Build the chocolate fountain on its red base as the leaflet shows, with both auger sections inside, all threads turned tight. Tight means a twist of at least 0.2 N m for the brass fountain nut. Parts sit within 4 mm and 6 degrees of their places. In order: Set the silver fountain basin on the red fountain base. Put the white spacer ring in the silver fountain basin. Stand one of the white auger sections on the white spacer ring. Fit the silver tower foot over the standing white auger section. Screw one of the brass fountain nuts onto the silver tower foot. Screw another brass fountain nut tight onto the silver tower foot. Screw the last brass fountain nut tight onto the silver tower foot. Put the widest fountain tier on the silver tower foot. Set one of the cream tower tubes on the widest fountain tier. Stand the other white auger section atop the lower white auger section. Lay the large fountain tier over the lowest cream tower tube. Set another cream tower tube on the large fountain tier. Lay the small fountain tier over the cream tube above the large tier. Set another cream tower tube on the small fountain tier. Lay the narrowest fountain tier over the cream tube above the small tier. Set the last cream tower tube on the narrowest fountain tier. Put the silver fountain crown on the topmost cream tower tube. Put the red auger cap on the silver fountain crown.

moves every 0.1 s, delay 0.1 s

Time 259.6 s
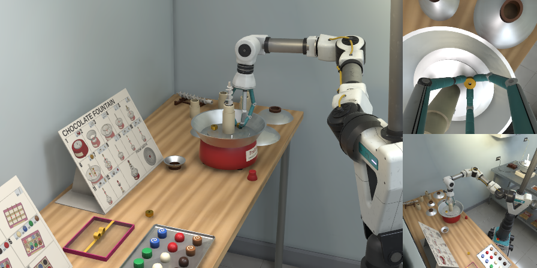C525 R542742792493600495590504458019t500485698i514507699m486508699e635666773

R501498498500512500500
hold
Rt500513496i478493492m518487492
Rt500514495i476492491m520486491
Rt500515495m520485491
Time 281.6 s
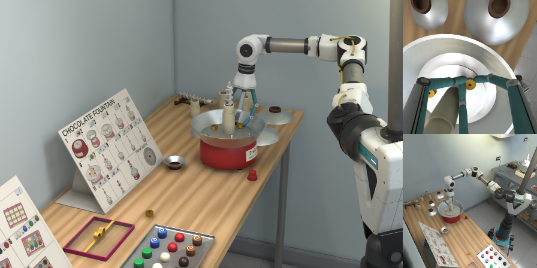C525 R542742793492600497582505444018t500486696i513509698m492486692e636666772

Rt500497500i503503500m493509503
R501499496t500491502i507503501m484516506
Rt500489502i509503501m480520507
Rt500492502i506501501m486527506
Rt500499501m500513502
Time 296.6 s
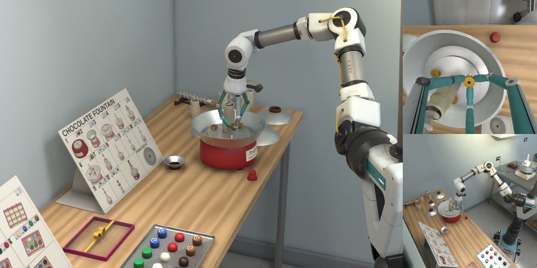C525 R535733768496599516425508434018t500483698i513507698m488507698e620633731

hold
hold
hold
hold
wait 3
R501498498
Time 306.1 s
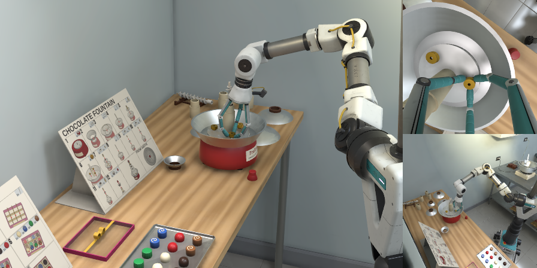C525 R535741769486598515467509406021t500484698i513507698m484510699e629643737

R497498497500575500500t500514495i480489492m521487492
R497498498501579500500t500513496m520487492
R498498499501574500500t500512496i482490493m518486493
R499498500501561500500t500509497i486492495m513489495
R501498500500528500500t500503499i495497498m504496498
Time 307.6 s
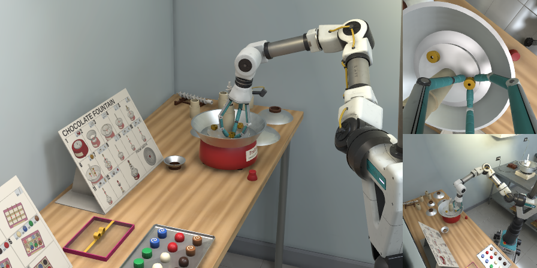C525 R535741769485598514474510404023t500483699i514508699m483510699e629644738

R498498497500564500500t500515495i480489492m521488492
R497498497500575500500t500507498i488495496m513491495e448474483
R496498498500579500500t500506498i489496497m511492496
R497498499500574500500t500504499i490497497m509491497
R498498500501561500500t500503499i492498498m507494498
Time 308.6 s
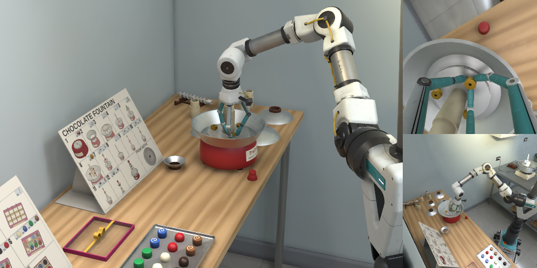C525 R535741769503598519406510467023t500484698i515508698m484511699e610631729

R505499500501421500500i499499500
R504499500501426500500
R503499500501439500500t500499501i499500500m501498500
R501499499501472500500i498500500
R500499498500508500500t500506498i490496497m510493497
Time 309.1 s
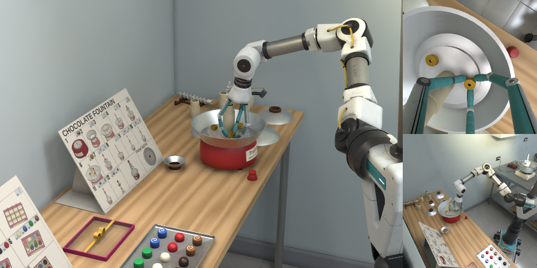C525 R535741769486598514474510404024t500483699i515508699m482511699e629644738

R499498497500542500500t500513495i483491493m518490493
R498498497500564500500t500510497i487493495m513492495
R497498497500575500500t500507498i488495496e449475483
R496498498500578500500i487497496m511489495
R497498499500567500500t500507498i486497496m511488495
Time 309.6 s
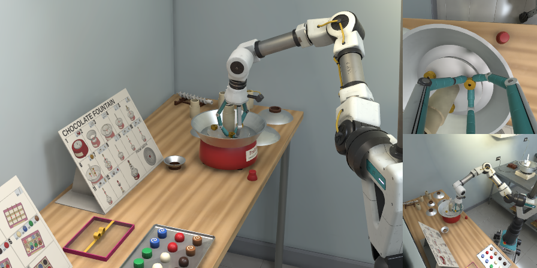C525 R535742769497598519423510438019t500486698i513505698m485512698e620636733

R498498500501552500500i485497495m512487495
R500498500501532501500m511488495
R501498500501517501500t500506498i485498496m510488496
Ri486499496m509489496
Rm509489496
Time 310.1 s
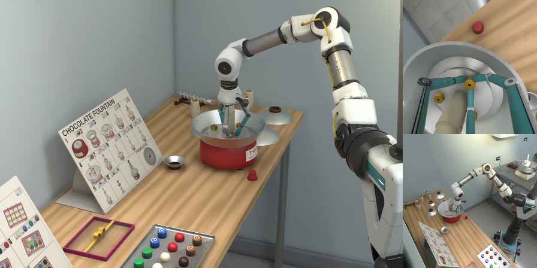C525 R534742768508598518401510489019t500486698i513506698m485510699e607631728

Rt500505498i487499496m509490496
R502498501500500500500
Rt500505499m508490497
Rt500506499i486499496m510489496
R502498501500498500500t500505499i488499497m508491497
R502498501500490500500t500502499i496499499m503498499
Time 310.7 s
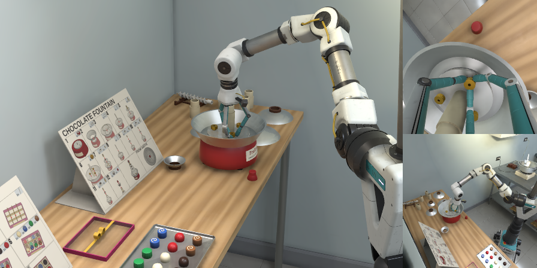C525 R534742768508598518401510491019t500485698i513506698m484510699e607631728

R503498501500478500500t500499500i501500500m500501500
R504498501500458501500t500498500m499501500
R505498500500440501500
R505498500500427501500
R505499500501422500500i499498499
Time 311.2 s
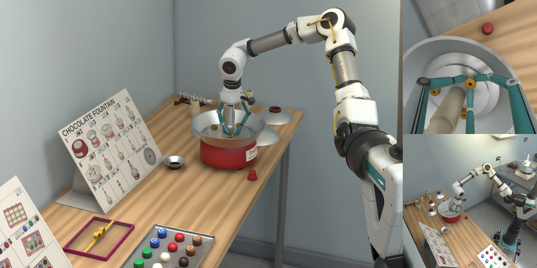C525 R534741769501598519410509457024t500484698i516509699m483511699e614633731

R504499500501426500500i498498499
R503499500501439500500t500499502i501502501m501499501
R502499499501472500500t500499501i498500500m502498500e514520512
R500499498500508500500t500507498i488494496m512493496
R499499497500542500500t500515494i479488492m520488492
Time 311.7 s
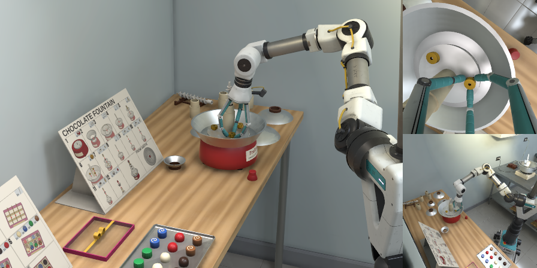C525 R535741769486598513474509404025t500482700i516509699m482510700e629644738

R498498497500564500500t500499501i501501501m502499500
R497498498500575500500t500497502m501498501
R497498498500579500500
R497499499500574500500i501502501m502496500
R498499499500561500500t500498499i502503500m500499499
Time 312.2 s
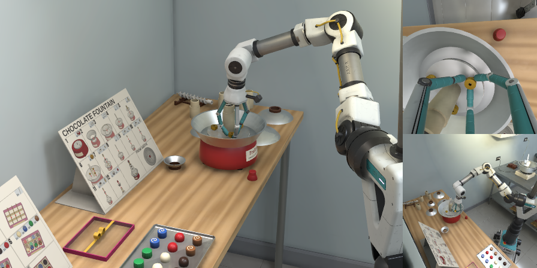C525 R535741769499598519416509446024t500482700i516508700m484510700e616635732

R500498499500528500500t500497499i503503500m499499499
R502498499500491500500e505508507
R504498499500458501500i501500500m499501500
R505499499500436501500
R505499499500425501500
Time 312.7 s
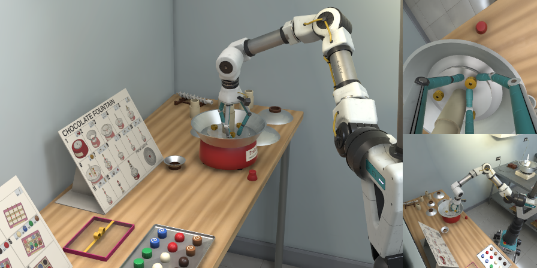C525 R535741769505598518404510474029t500479699i519511700m482509699e610633730

R505499499501421500500
R504499500501426500500
R503499500501439500500t500502501i497498500
R501499499501472500500t500502500i496497499m504498499
R500498498500508500500t500509498i488493496m513493496e493501501
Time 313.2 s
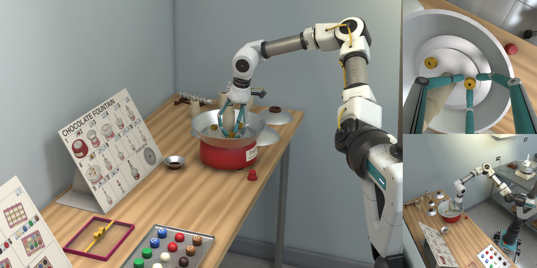C525 R535741769487598514466509406029t500480699i518511700m482510700e628643738

R499498498500542500500t500502500i499499500m502499500
R498498497500564500500t500504499i495497498m505497498
R498498498500575500500i494499498m505495498
R497498498500579500500t500502499i495499498m504496498e446479484
R497498500500574500500i496499499
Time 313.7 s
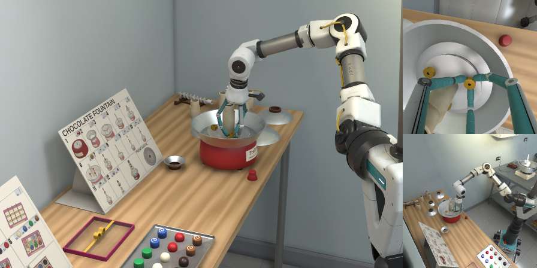C525 R535741769495598518429509430020t500485699i514506699m485511699e620637734

R498498500501561500500i496499499
R500498500500528500500i498500500m501499500
R502498500500492501500t500499500i499500500m499500500
R504499500500458501500i500501499m498500500
R506499500500436501500t500498500i501501499m497501500
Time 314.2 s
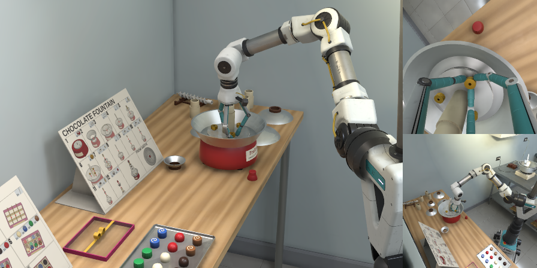C525 R534741769506598518402510481023t500484699i516507699m485512699e611633730

R505499499500425500500
R505499499501421500500m500500501
R504499500501426500500m501500500
R503499500501439500500t500500501i499501501m501497500e532535519
R501499499501472500500m502497499
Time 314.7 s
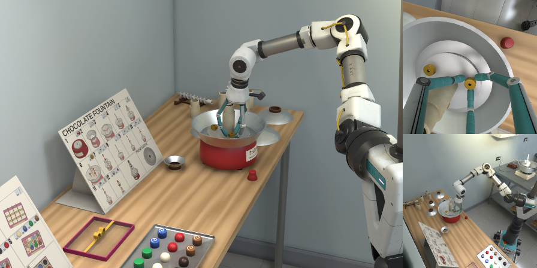C525 R535741769490598516451509413025t500482699i517508698m483512700e625641736

R500499498500508500500t500507498i491496497m510492496
R499498497500542500500t500514495i482491493m519489493
R498498497500564500500t500511496i485492495m517490494
R498497497500576500500t500503499i495499499m508494498
R497497498500578500500t500503499i494500498m507493497
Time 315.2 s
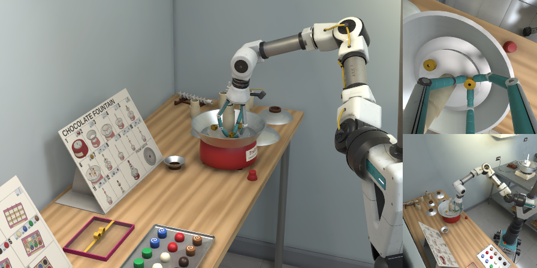C525 R535742769491598516445509417018t500486698i513506698m486510699e624640736

R498498499500567500500t500504499i492499498m508491497e455487488
R498498499501552500500i490498497m510490496
R500498500501532500500i491499498m508491497
Ri491499497m509490496
R502498500500507501500i490499497
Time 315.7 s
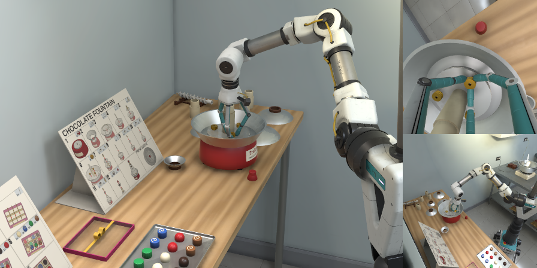C525 R534742769507598518402510484019t500485698i514507698m486510699e609633730

R502498500m508491496
Ri491500497
hold
R502498500500498500500t500503499i493500498m506493497
R502498499500490500500t500501500i498500500m502498500
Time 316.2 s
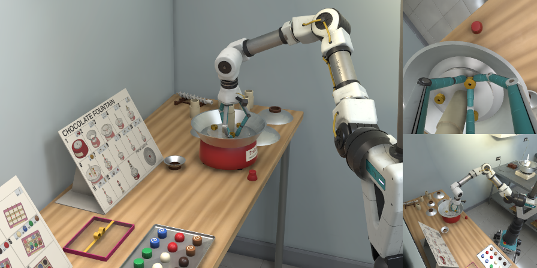C525 R534742769507598517401509490019t500485698i514507698m486510699e608633730

R502498499500478500500t500499500i501500500m499500500
R503498499500458500500t500499500m499501500
R504498499500440500500t500499500i501500500m499501500
R505498499500427501500t500499500
R506499500501422500500
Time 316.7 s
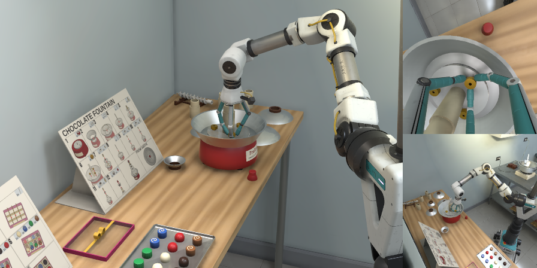C525 R534741769501598518410509457024t500484698i516508698m484511699e614635732

R504499500501427501500
R503499500501439500500t500500501i499501501m499499500
R501499499500472500500t500501500i497500500m504496499e512520511
R500499498500508500500t500508498i489495497m512492496
R499499497500542500500t500516495i480489492m522487492
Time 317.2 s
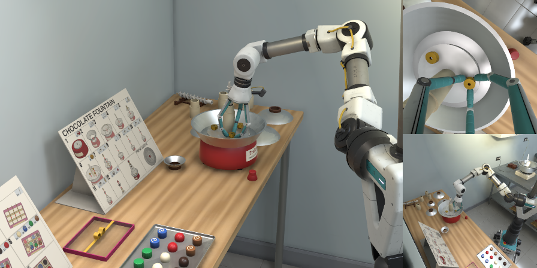C525 R534741769486598513475509404023t500483699i515508699m483510699e629645738

R498498497500564500500t500510497i487493495m515491495
R498498497500576500500t500507498i490495497m511492496
R497498498500579500500t500506498i492496497m509492496e448479485
R498498499500574500500m508492496
R499498500500561500500t500504499i494497498m506494498
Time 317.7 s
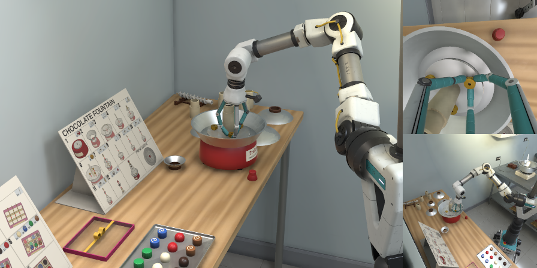C525 R534741769501598518411509455020t500485699i514507699m485510699e613634732

R501498500500528500500t500501500i498499500m502498500
R502498499500492500500t500499500i499500500m500501500
R504498499500458500500t500499500i500501500m499501500
R505499499500436501500t500498500i501501500m499501500
R505499499501425501500m499500500
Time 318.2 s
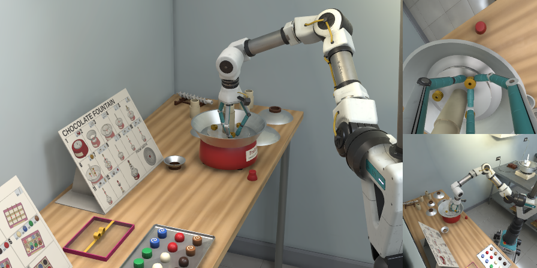C525 R534741769503598518406509466024t500484699i516510699m484511699e614635732

R505499500501421501500i500499499
R504499500501426500500t500499500i501500500
R503499500501439500500t500501501i499500501m500499500e529535519
R501499499501472500500t500504499i494497499m506495498
R500498499501508500500t500511497i485492495m515490495
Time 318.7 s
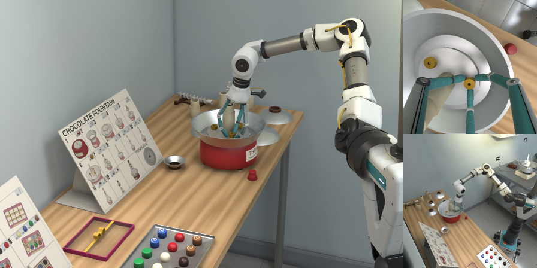C525 R535741769488598513466509406026t500482699i516509699m483511699e628644738

R499498497500542500500t500499500i501500500m499500500
R498498497500564500500t500498501m500499501
R498498497500575500500t500497501i501502501
R497498499500579500500t500499500i498501500m501498500
R497499499500574500500i499500500e451487487
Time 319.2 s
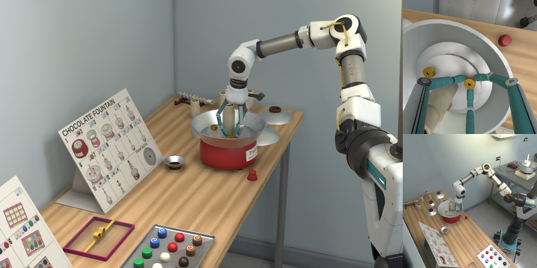C525 R535741769495598518429509430024t500482699i516508700m483511700e621638735

R498499499500561500500t500497500i503502500m499500499
R500499499500528500500
R502499499500492501500m498500499
R504498499500458501500m499501500
R505498499500436501500
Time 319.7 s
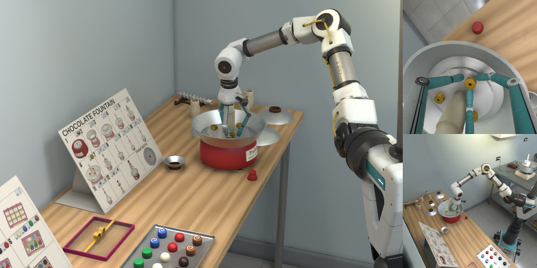C525 R534742769507598517401510486029t500479699i518511700m482510699e609634731

R505498499500424500500
R504499500501421500500
R504499500501426500500
R503499500501439500500t500503500i497498500m502499500
R502499499501472500500i496498499m503498499
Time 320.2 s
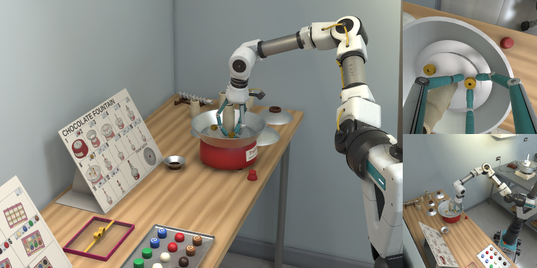C525 R535741769490598515451509413030t500479699i518511700m482511699e625642737

R500499498500508500500t500509497i488493496m511493496e494502502
R499499497500542500500t500501500i499499500m501500500
R498498497500564500500t500506499i493496498m508495498
R498498498500576500500t500507498i489496497m510493497
R497498499500578500500i489495496m511492496
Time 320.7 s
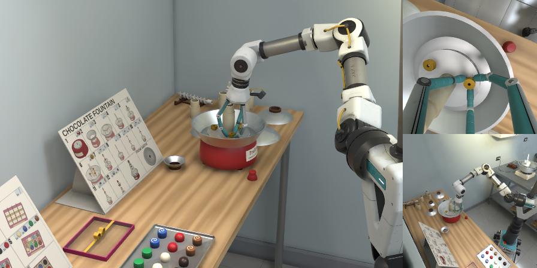C525 R535742769492598516445509417021t500484699i514507699m484510699e624641737

R497498499500567500500t500505498i491496497m509492497e457487489
R498498500501552500500t500503499i492497497m507493497
R500498500501532500500i492498497
Rt500503499i492499498m505494498
R502498500500507501500
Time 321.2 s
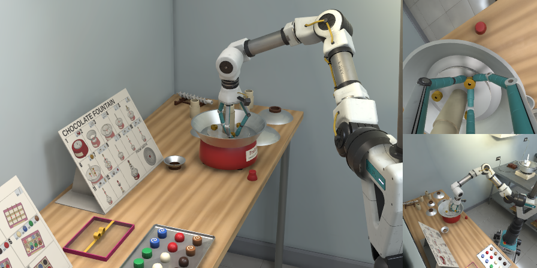C525 R534742769507598517402509484020t500485698i514506699m486511699e609634731

Rt500504499i491498498m506493498
Ri490498497m507493497
hold
R501498500500498500500t500503499i493499498m505495498
R502498500500490500500t500501500i498500500m502498500
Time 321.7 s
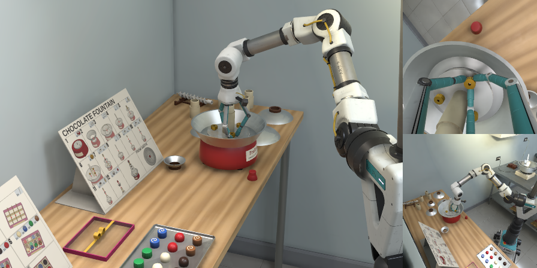C525 R534742769507598516401509490020t500485698i514506699m485510699e609634731

R502498500500478500500t500499500i501500500m499500500
R503499500500459500500t500499500i501501500m499501500
R505499499500440500500t500498500i501501500m498501500
R505499499500427500500
R505498500500422501500
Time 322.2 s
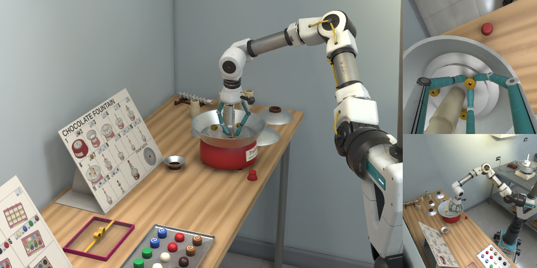C525 R534742769501598517410509457024t500483699i516508699m484511699e615636733

R504499500501427501500
R503499500501439501500t500500501i498500500m501498500
R501499499501472500500t500501500i496499499m503497499e511519510
R500499498500508500500t500508497i488494496m511492496
R499499497500542499500t500514495i481490493m519489493
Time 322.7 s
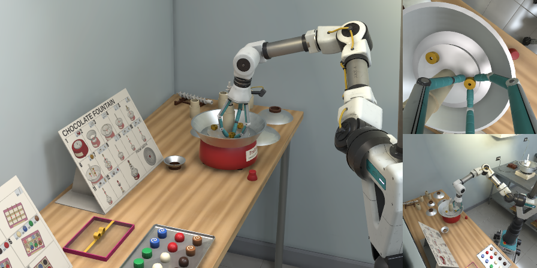C525 R534742769487598512474508404023t500483699i514508699m483510699e629646739

R498498497500564499500t500506498i491496497m509495497
R497498497500575500500i491497497m508493497
R497498498500579500500i490499497
R497498499501574500500t500506499i488498497m509490497
R498498500501561500500t500505498i491498497m507493497e462492491
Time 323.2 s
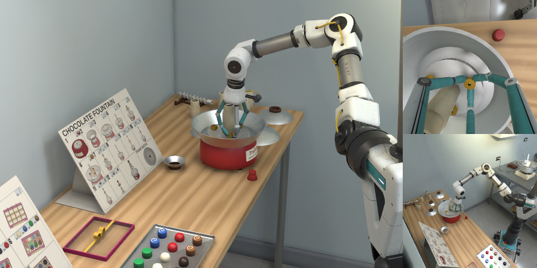C525 R534742769499599517416509446019t500485698i514506698m485511698e617637734

R500498500501528500500t500501499i497499499m503498499
R502498500500492501500t500499500i501500500m500501500
R504498500500458501500t500499500i501501500m498501500
R505498500500436501500t500499500
R505499499500425500500
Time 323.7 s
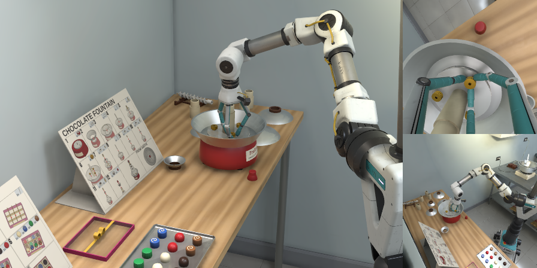C525 R534741769503598517406509466023t500483698i516507699m484511699e615636734

R505499499500421500500
R504499500501426500500m501499500
R503499500501439500500t500499502i499501501m500498501
R502499499501472500500t500500501i496500499m503497499
R500499498500508500500t500508497i486494495m513492495e494502502
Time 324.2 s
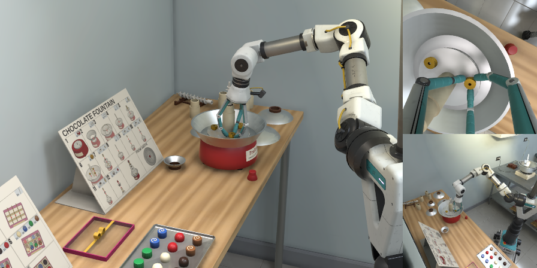C525 R535741769488598513466509406024t500483698i516507699m483511699e628645739

R499499497500542500500t500516494i478488491m522487491
R498498497500564500500t500513496i481490493m519489493
R498498498500576500500t500511496m517489493
R497498498500579500500i482491493
R498498499500574500500t500510497i483492494m515489494
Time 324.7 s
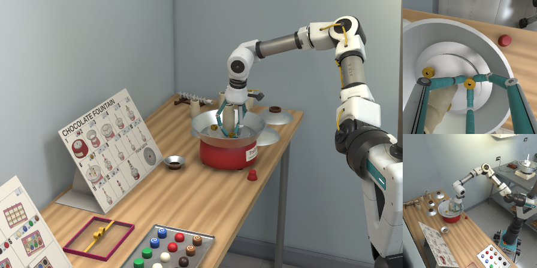C525 R534742769495599517429509430019t500485698i514507698m485510698e621640736

R499498500501561500500t500507498i487494496m512492496e463493491
R500498500501528500500t500502500i495498499m504497499
R502498499500492501500t500499500i500500499m500501500
R504498499500458501500t500499500i500501500m499501500
R505498499500436501500
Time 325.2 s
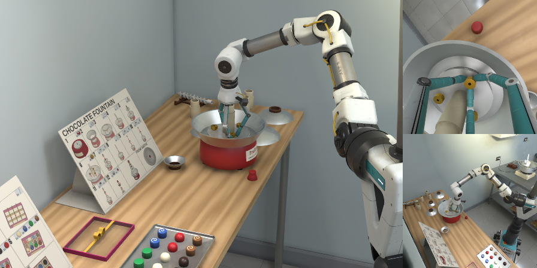C525 R534742769507598516401509486022t500484698i515507699m485510699e610635732

R505498499500424500500
R505499500501421500500
R504499500501426500500i499499499
R503499500501439500500t500497501i500501500m498500500
R502499499501472500500t500504499i491495497m508494498
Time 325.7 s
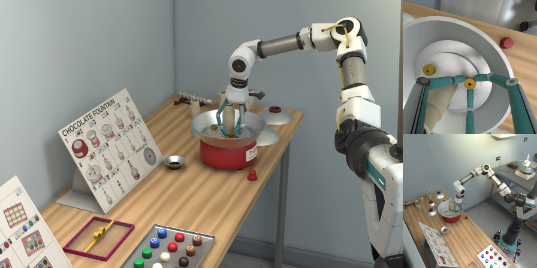C525 R535742769491599514451508413024t500483698i515509699m483511699e625643738

R500499498500508500500t500513496i481490493m518489494e494502502
R499499497500542500500t500519493i476486489m524486490
R498498497500564500500t500516495i477488491m522487491
R497498498500576500500t500513495i479491492m519488492
R497498498500578500500t500511496i481492493m517488493
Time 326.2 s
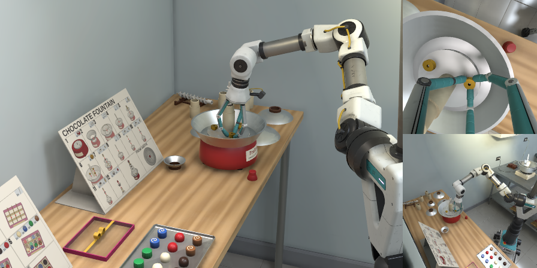C525 R535742769492599515445508417018t500486697i513506698m486510698e624642737

R498498499500567500500t500510497i482493494m516488494
R499498500501552500500m515489494e468494494
R500498500501532500500t500509497i483493494
Ri483494494m514490494
R501498500500507501500t500508498i484494495
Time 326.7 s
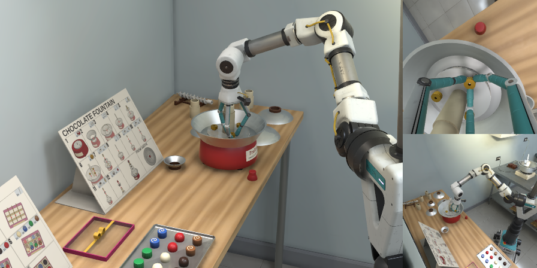C525 R534742769506598516402509484018t500486698i513507698m485509698e610635732

Ri484495495m513490495
hold
Rt500508497i485496495m512491495
R502498500500498500500t500505499i489497497m509494497
R502498500500490500500t500502499i496499499m503498499
